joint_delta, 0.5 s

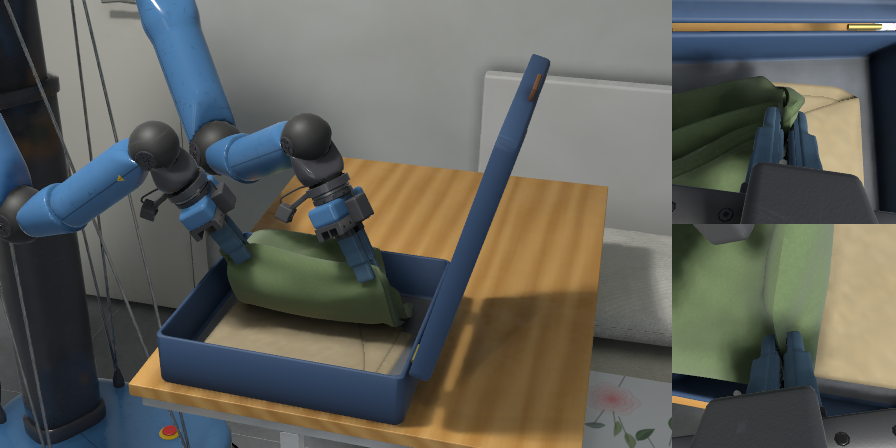R joints -24 15 113 16 -99 -13, 515 47 145, 30 44 -85, 71 -70 -11, 7. L joints -10 30 89 -9 -88 24, 697 147 144, 52 8 -85, 27 -96 8, 8. Torso joints 648. Base. Camera 1593 -770 886, -64 61 -46, 69 72 -1

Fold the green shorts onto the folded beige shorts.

R532506447480505476497 L466533390469560557501 B500500500
